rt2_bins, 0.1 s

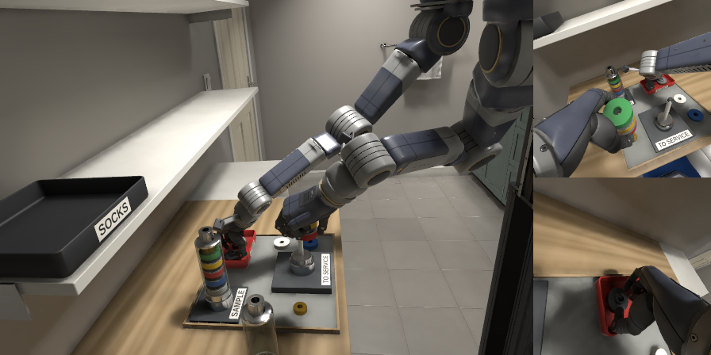R 631 -86 33, 0 0 -100, 80 -61 0, 21, tips 16 22 106, 17 72 107, 6 44 74, -10 40 66, -21 39 60. L 400 104 232, 0 -38 -93, -100 0 0, 41, tips 15 -17 124, 23 -73 125, 6 -74 125, -10 -43 56, -22 -42 51. Base. Camera 346 735 632, 18 -90 -40, -98 -15 -10

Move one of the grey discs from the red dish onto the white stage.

0 128 128 126 128 128 128 237 128 128 128 128 128 128 128 128 128 128 128 128 128 128 128 128 128 128 128 128 128 186 128 128 128 128 128 128 128 128 128 128 128 128 128 128 128 128 128 128
